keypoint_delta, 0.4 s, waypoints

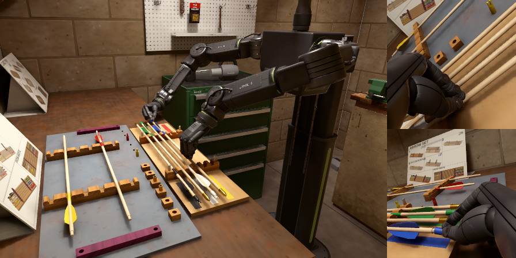R -177 401 1148, 24 46 -86, -89 -26 -39, 0, tips 10 37 104, 14 42 105, 6 38 54, -9 35 49, -18 34 44. L -9 397 786, -1 100 -1, 90 1 44, 0, tips 13 -34 104, 21 -40 105, 5 -37 102, -8 -34 51, -18 -33 46. Base. Camera 445, 0 36 93, 100 -1 0

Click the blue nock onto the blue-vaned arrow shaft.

R500501493501501500501501500t503506498i501494498m500499502r500500500l500500501 L500516500502500501502501501t500492498i498506498m501499501l500500500 B500500500
